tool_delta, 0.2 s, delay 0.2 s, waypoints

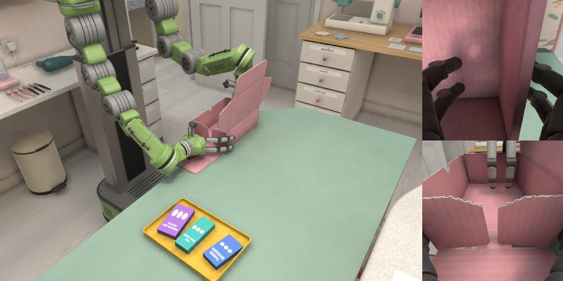R -15 682 1033, 59 17 79, 80 0 -60, 126, tips 18 -88 137, 18 89 137, -18 89 137, -18 -88 138. L 110 686 1168, 4 100 6, 61 -7 79, 74, tips 18 45 147, 18 -45 147, -18 -45 146, -18 45 146. Base. Camera 1517, -2 57 82, 100 3 0

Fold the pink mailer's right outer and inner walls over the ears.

R500500501500500498499t500500501i500499500m500500499r500500500 L499497499501501500501t500500500i500500500m500500500r500500500 B500500500
